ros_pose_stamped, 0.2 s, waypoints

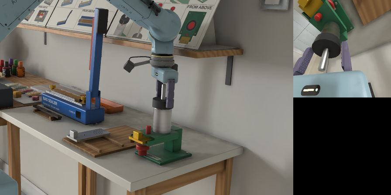R 652 -9 166, 0 0 -100, 42 91 0, 71. Base. Camera -140 -811 425, 66 72 -23, 74 -67 5
pose: {position: {x: 0.6516, y: -0.0093, z: 0.1662}, orientation: {x: 0.213, y: 0.977, z: 0.002, w: 0.001}}
gripper: {position: 0.0714}
base: {forward: 0.0000, left: 0.0000, turn_left: 0.000}

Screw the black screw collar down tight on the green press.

pose: {position: {x: 0.6217, y: -0.0064, z: 0.1665}, orientation: {x: -0.246, y: 0.969, z: 0.002, w: 0.004}}
gripper: {position: 0.0720}
base: {forward: 0.0000, left: 0.0005, turn_left: 0.000}
